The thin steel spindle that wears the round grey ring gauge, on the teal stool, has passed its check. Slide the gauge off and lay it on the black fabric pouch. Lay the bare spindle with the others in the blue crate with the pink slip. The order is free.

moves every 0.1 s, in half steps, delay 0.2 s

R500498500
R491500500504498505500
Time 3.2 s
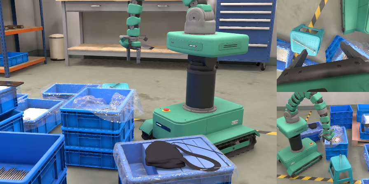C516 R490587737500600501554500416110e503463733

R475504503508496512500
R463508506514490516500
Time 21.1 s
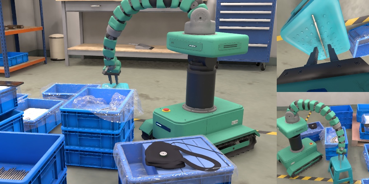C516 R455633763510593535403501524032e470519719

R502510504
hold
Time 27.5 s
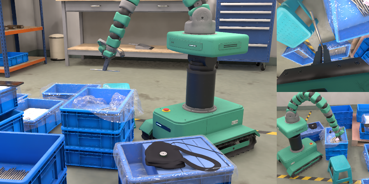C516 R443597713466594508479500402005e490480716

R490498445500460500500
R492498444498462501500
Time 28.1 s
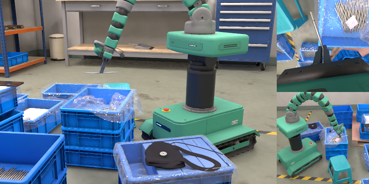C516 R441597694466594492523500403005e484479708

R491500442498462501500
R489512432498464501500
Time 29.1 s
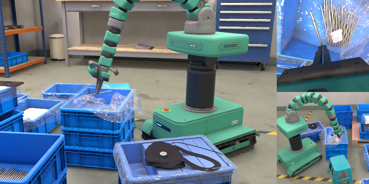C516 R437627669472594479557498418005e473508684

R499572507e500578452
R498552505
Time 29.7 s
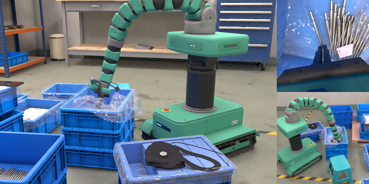C516 R437646670471594480557500418005e472527672

hold
hold
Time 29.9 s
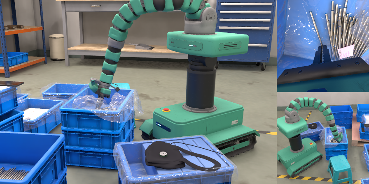C516 R437646670471594480557500418005e473527672

hold
hold
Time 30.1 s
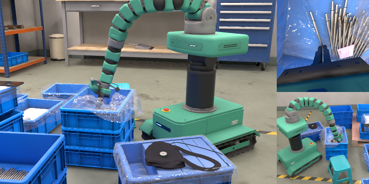C516 R437646670471594480557500418005e473527672

hold
hold
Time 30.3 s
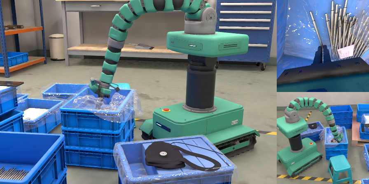C516 R437646670471594480557500418005e473527672

hold
hold
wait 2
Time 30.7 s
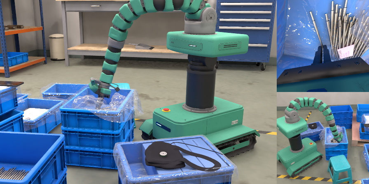C516 R437646670471594480557500418005e473527672

hold
hold
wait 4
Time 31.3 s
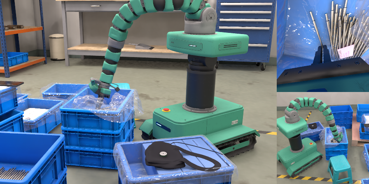C516 R437646670471594480557500418005e473527672

hold
hold
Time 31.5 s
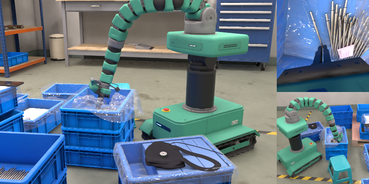C516 R437646670471594480557500418005e473527672

hold
hold
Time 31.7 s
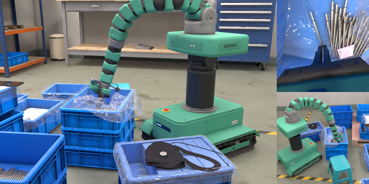C516 R437646670471594480557500418005e473527672

hold
hold
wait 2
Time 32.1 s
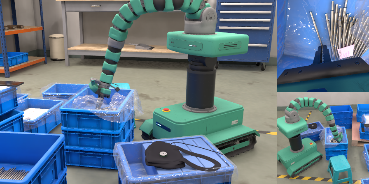C516 R437646670471594480557500418005e473527672

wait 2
R500498500500500500510
R500498500500500500509
hold
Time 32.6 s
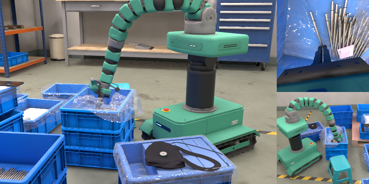C516 R437646670471594480557500418005e473527672

hold
R500496500
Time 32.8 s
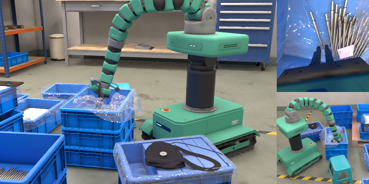C516 R437646670471594480557500418014e473527672

R500472500
R500440500
R499418498
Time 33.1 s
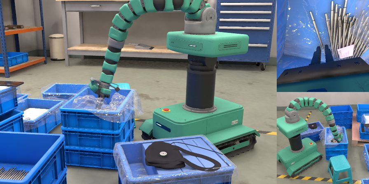C516 R437644670471594480557500418014e473525673

R498408496
R503402501499500498512
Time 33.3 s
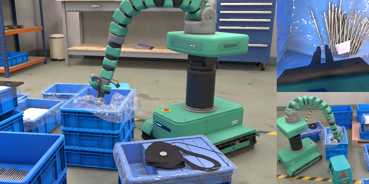C516 R437635670470593480556500417014e474516678

R505394506
R512388512499498498531
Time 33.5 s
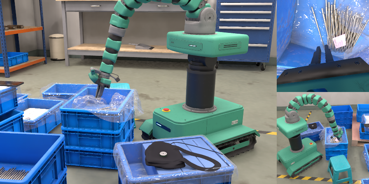C516 R437625669470593481556501417023e475506685

R524390520
R530398523499500498523
